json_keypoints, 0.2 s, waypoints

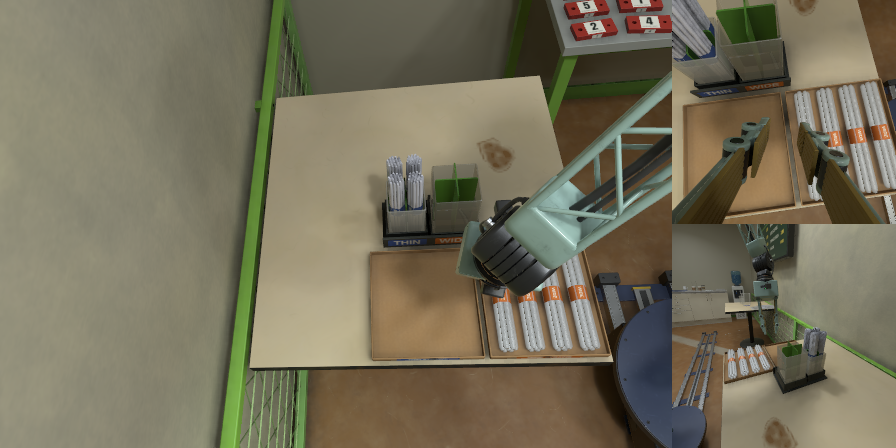R 698 -81 181, -4 -38 -93, -96 26 -7, 40. Camera 856 324 1070, 13 -49 -86, -99 -2 -13
{"arm": {"points": [702.5, -35.3, 291.9, 726.8, -88.4, 182.8, 669.1, -72.9, 178.9]}}

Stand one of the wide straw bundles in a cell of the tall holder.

{"arm": {"points": [689.0, 12.7, 260.8, 713.1, -54.1, 159.6, 654.3, -43.3, 156.1]}}
